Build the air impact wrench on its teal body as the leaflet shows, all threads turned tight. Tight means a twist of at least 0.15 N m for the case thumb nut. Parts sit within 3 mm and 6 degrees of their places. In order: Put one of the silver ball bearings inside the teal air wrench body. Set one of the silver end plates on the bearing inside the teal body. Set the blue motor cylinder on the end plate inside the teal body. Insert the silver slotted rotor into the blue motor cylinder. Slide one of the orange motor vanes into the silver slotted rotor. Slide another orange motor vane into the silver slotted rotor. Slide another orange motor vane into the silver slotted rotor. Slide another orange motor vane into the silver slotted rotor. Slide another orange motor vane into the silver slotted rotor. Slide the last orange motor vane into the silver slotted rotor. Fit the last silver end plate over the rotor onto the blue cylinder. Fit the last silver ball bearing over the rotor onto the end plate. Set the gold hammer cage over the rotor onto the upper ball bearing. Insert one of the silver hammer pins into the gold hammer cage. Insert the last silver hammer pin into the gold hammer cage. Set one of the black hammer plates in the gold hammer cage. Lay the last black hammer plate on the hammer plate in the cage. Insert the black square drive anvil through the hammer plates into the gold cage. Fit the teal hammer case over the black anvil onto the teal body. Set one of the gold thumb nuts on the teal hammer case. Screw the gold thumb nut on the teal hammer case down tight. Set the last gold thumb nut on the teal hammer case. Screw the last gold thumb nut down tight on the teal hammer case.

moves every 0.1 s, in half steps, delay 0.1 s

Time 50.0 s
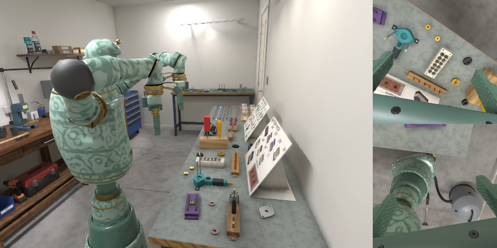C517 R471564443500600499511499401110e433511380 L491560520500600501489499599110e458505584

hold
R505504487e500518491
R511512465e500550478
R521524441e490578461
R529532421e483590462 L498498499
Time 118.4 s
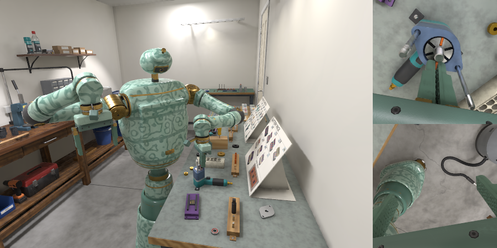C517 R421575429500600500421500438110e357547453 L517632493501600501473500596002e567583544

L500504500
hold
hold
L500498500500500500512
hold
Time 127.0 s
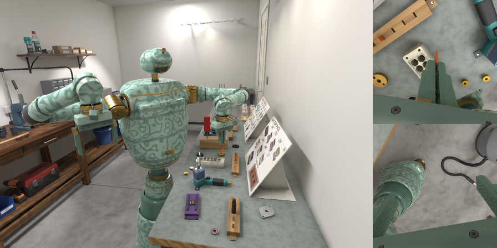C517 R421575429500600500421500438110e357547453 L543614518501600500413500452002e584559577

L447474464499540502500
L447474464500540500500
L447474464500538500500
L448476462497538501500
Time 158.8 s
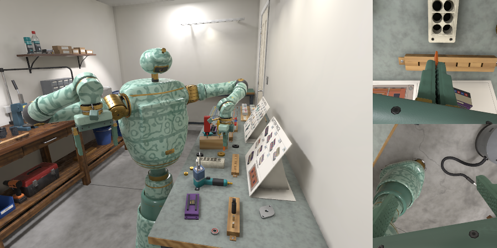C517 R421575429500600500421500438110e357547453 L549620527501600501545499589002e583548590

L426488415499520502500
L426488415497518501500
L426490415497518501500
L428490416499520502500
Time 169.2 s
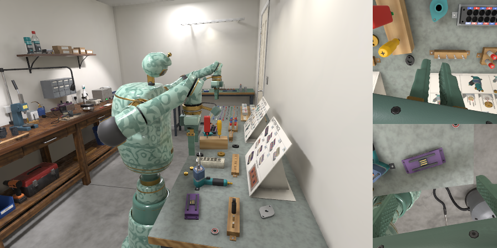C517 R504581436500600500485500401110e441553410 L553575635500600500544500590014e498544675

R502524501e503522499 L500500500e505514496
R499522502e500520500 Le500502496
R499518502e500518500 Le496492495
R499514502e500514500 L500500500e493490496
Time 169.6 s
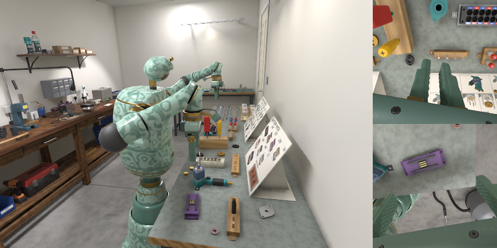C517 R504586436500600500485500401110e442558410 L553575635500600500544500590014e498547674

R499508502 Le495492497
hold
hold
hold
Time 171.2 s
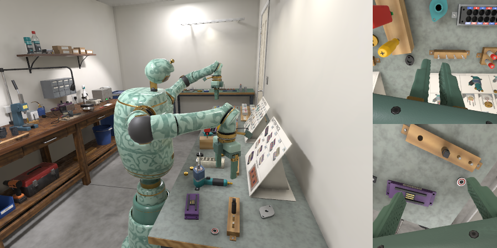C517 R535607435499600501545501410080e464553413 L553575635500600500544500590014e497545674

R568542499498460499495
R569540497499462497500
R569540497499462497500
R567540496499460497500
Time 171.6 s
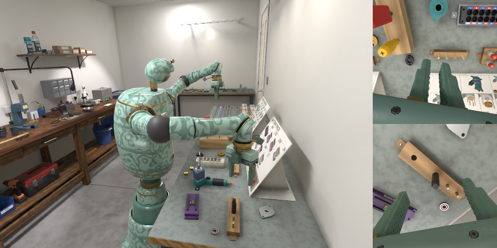C517 R550616434499600500568501427075e477555417 L553575636500600500544500590014e497545674

R566540498498460499500
R568540499500462500500
R567540496501462498500
R563542496499462497500
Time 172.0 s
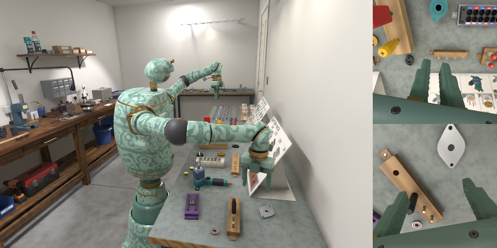C517 R564625434499600501586501449075e491560424 L553575636500600500544500590014e497545674

R555548499499460497500
R537556499499460497500
R521564497498462499500
R510566498498466499500
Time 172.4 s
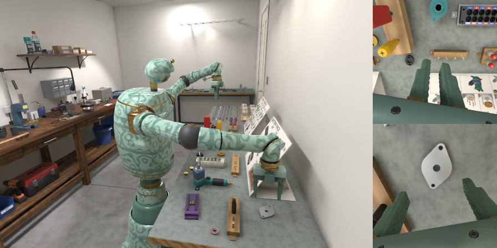C517 R574637434499600501597501476075e501569432 L553575636500600500544500590014e497545674

R503560499499470497500e509528509
R500536500501480498500
hold
hold
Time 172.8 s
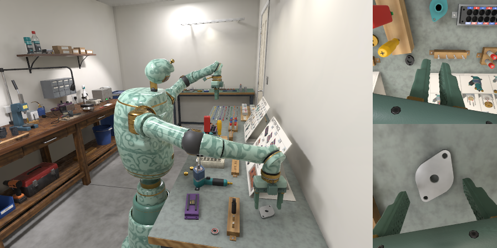C517 R575647434500600501600500494075e504575435 L553575635500600500544500590014e497545674

R498498499
hold
hold
R501514507498502499500
R503528513497504501500
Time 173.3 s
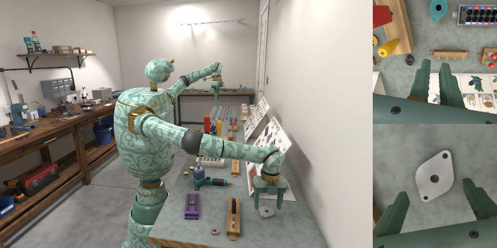C517 R575647434500600501600500494075e504575435 L553575635500600500544500590014e497545674

R503534513
R502530505500502500500
R499516502
hold
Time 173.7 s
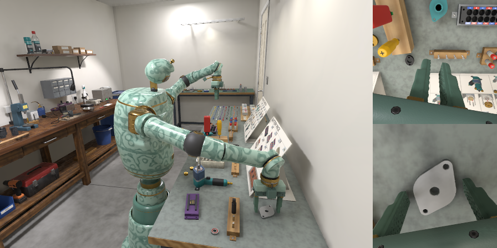C517 R575653436499600500600501492075e505578438 L553575636500600500544500590014e497545674

hold
R500500500500500500460
R500500500500500500460
R498500499500500500460
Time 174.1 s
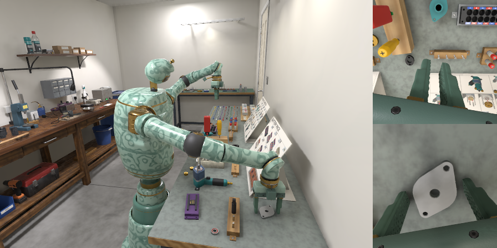C517 R575654436500600500600500491069e505579438 L553575636500600500544500590014e497545674

R498498499500500500490
R498496499500500500490
R500486500500500500490
R500476500
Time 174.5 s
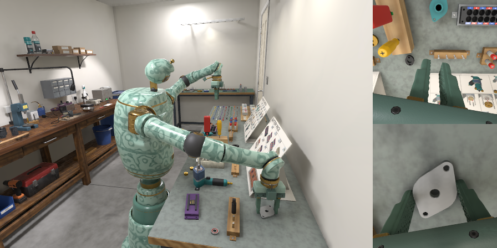C517 R575654436500600500600500492058e505579438 L553575635500600500544500590014e497545674

R499470502
R499470502
R498480499
hold
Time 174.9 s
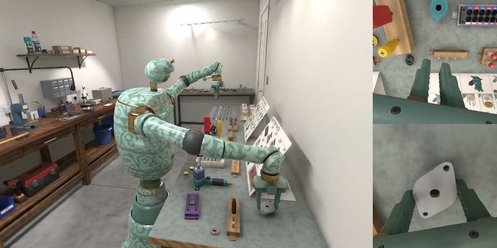C517 R575648436500600500600500491058e504576436 L553575636500600500544500590014e497545674

R500498500
hold
R499494502
R499472502
R497448501
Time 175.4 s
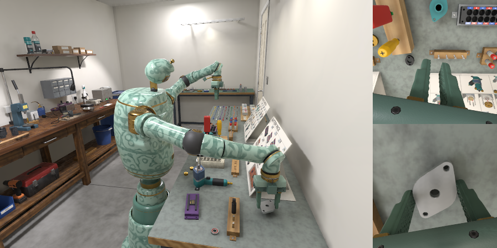C517 R575647436500600500600500492058e504575436 L553575636500600500544500590014e497545674

R488424510500498500500
R476414521500496500500e474446471
R452428541500492500500
R432452559502486501500
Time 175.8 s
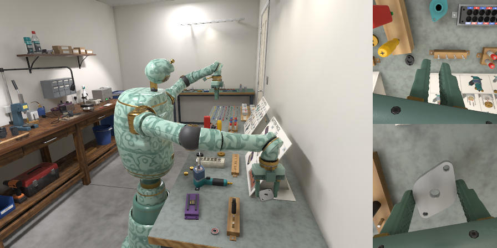C517 R573633438500600499600500493058e501567432 L553575635500600500544500590014e497546674

R422466570502484501500
R419470571501484503500
R419470571501484503500
R419470571501484503500
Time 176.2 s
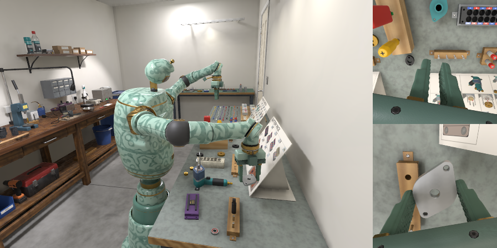C517 R558624451501600499600499504058e490561424 L553575635500600500544500590014e497546674

R419470571501484503500
R419470571502484501500e479474492
R421470572504486502500
R421470572503486504500
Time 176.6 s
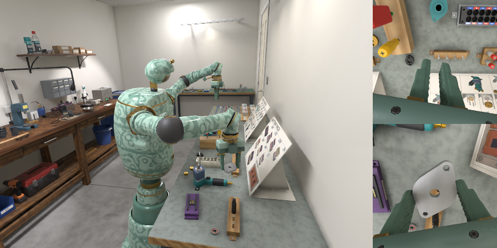C517 R541618466501600499599499516058e484556420 L553575635500600500544500590014e497545674

R418470573501484503500
R420472569499484502500
R426482566501486503500
R432492559502486501500
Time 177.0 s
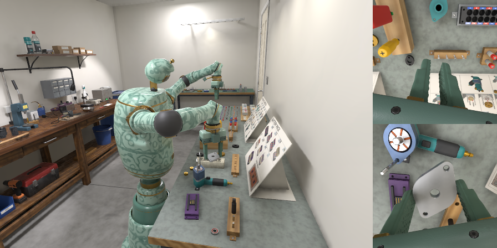C517 R524612481501600499597500526058e483551421 L553575635500600500544500590014e497545674

R443504550502488501500
R455512540501490503500
R472512524501494503500
hold
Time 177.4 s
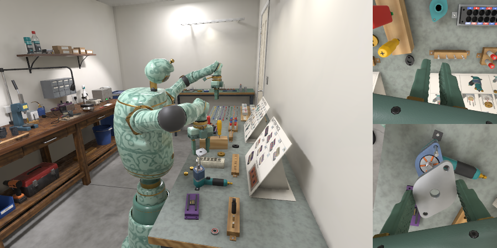C517 R512612492500600499594500535058e487548424 L553575635500600500544500590014e497545674

hold
hold
hold
R496506503498498499500
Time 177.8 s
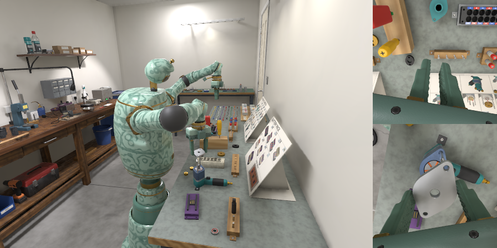C517 R511613493500600500594500535058e487549424 L553575635500600500544500590014e497545674

R494512504
R496516503498498499500
R499514502
R498508499
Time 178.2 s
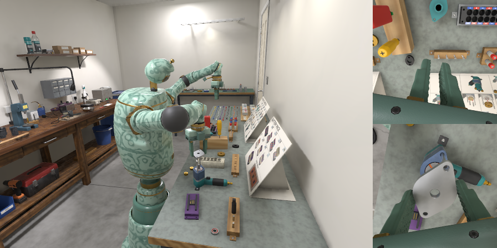C517 R511615493500600498593500537058e489549425 L553575636500600500544500590014e497545674

R500506500
hold
hold
R499518502
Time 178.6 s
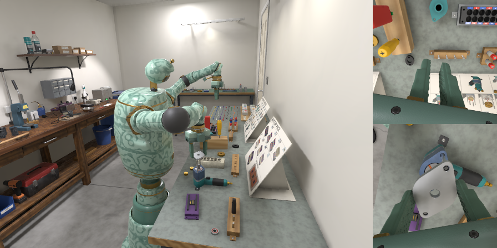C517 R511617493500600498593501537058e489550425 L553575635500600500544500590014e497545674

R500540500
R500556500
R500562500
R498554499
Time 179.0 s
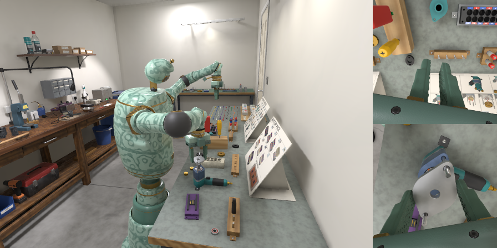C517 R510624493500600498593500537058e491555425 L553575635500600500544500590014e497545674

R499542497
R500522500
hold
hold
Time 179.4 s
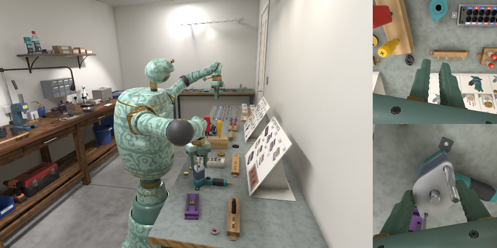C517 R510633493500600499593500537058e492562425 L553575636500600500544500590014e497545674

hold
R499500497500500500510
hold
R500496500
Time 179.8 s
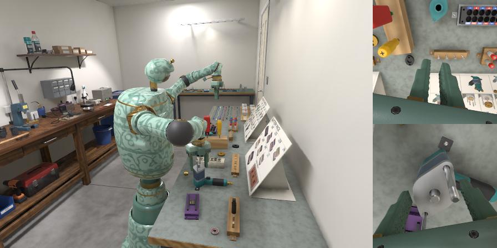C517 R511633493500600499593500536068e492562425 L553575636500600500544500590014e497545674

R499474502500494500500
R499446502500488500500
R500418500500482500500
R499406493500480500497
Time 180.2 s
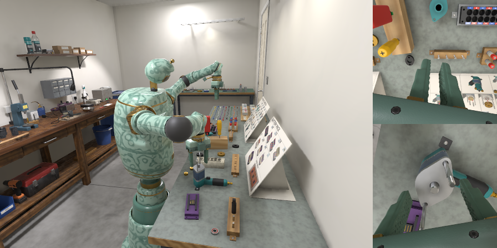C517 R511626493500600499591500542068e491558424 L553575636500600500544500590014e497545674

R502420465500476500500
R506446431499474502494
R510482406499474502500
R511510395499476502496
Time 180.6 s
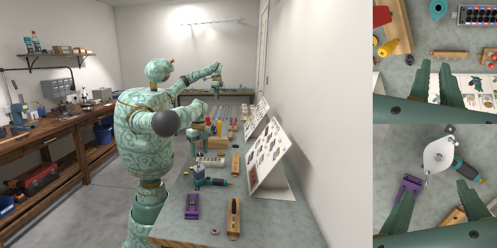C517 R512611483501600499582500558059e481551420 L553575636500600500544500590014e497545674

R512526394499478502500
R510532393500476500495
R510534393500476500500
R510534393497478501496
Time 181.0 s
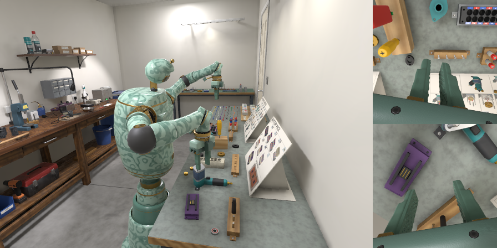C517 R514616461500600500571500571050e462561411 L553575636500600500544500590014e497545674

R511534391497478501500
R511534391499478502500
R510534393500478500500
R510534393498476499500
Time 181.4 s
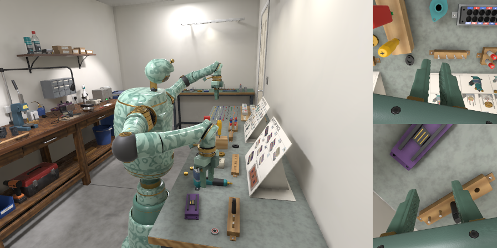C517 R517623438499600501558500581046e450566409 L553575636500600500544500590014e497545674

R510534393498476499500
R511538395498478499500
R508558414498484499500
R504578439497488501500
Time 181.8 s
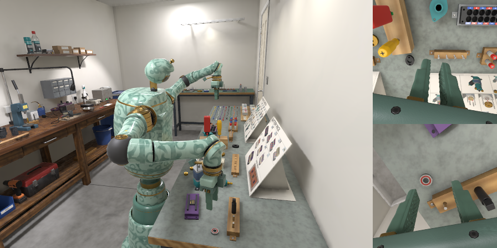C517 R519631417500600501544499590046e446568409 L553575636500600500544500590014e497545674

R500578469
R499564488
R499538497
R498514499
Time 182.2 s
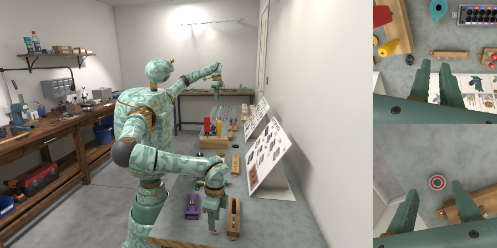C517 R520646411499600500540500591046e449571409 L553575635500600500544500590014e497545674

hold
hold
hold
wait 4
R502512501
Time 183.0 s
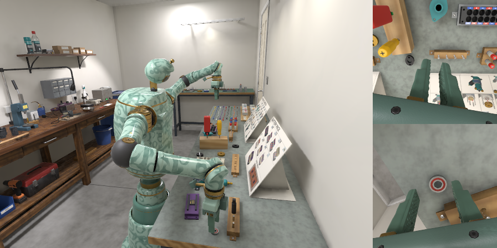C517 R520646411500600500541500591046e449571409 L553575635500600500544500590014e497545674

R505526503
R504530505e513498500
R503528504
R500516500
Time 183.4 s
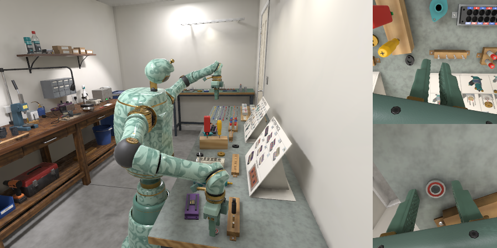C517 R520652412500600500541500591046e451571409 L553575635500600500544500590014e497545674

hold
hold
R500498500500500500460
R500498500500500500460
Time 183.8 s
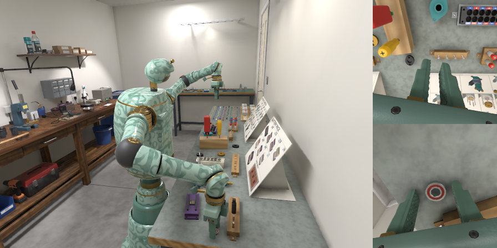C517 R520653412500600500541500591043e452571409 L553575635500600500544500590014e497545674

R499498502500498500473
hold
R500498500
R500488500
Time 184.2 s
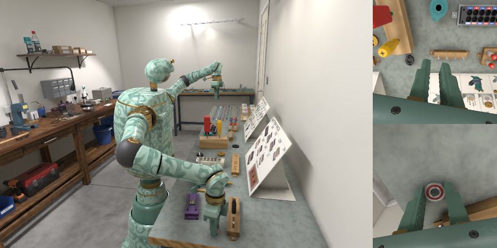C517 R520653412500600500540500592027e452571409 L553575635500600500544500590014e497545674

R500476500
R500470500
R499470502
R497482501
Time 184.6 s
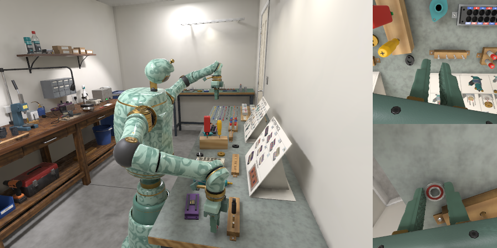C517 R521648412500600500540500592027e451571409 L553575635500600500544500590014e497545674

hold
hold
hold
R500474500
R501448503500502500500
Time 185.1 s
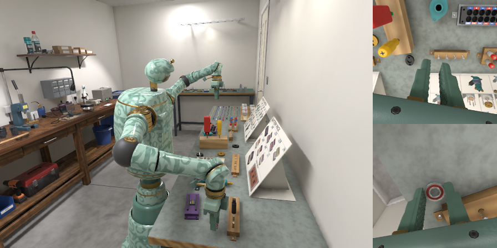C517 R520647412500600500540500592027e450570409 L553575635500600500544500590014e497545674

R499426515500504500500
R496416529500508500500
R491430556500516500500
R489450584500524500500
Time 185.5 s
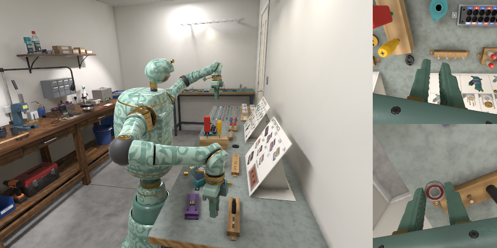C517 R520632415500600499543501590027e447569409 L553575635500600500544500590014e497545674

R488464597500528500500
R488466602502530501500
R487468601502530501500
R485468605502530501500e535480502
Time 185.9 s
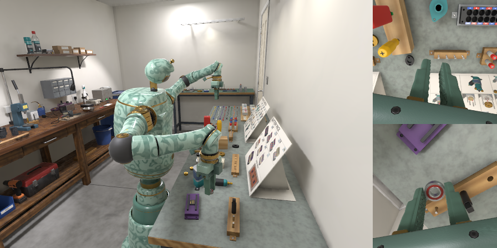C517 R518623433501600499559501581027e449567409 L553575636500600500544500590014e497545674

R486468603502530501500e545476505
R488466604502530501500e554470508
R488468604502530501500e562470514
R488468604502530501500e566462520
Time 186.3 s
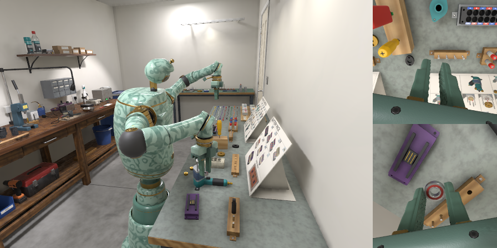C517 R515616455500600499575501566027e458563410 L553575636500600500544500590014e497545674

R486470603503528499500e570456527
R485474605503530499500
R486492603502530501500
R488512599502532501500
